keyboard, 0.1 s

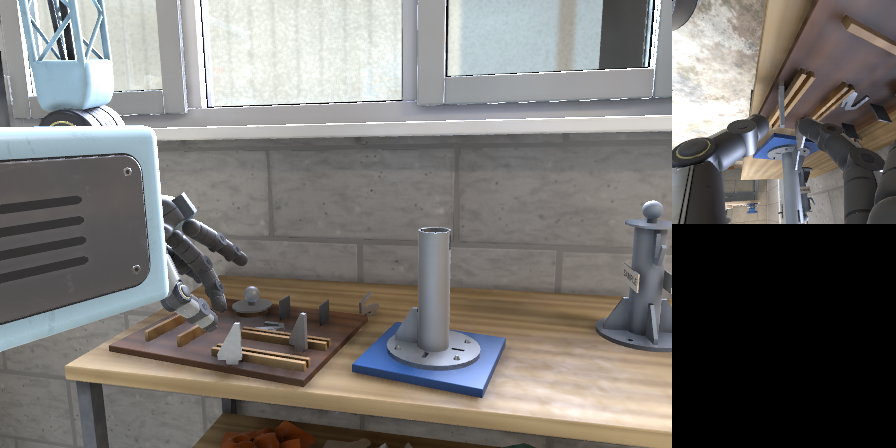R -182 242 708, 51 86 7, 3 -9 100, 31, tips 0 -28 176, 30 123 159, 0 26 178, -30 125 157. Camera 340, 0 18 98, 100 2 0

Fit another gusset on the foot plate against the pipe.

> d5 f8 w1 x9 thumb 0 1 0 middle 0 -1 0
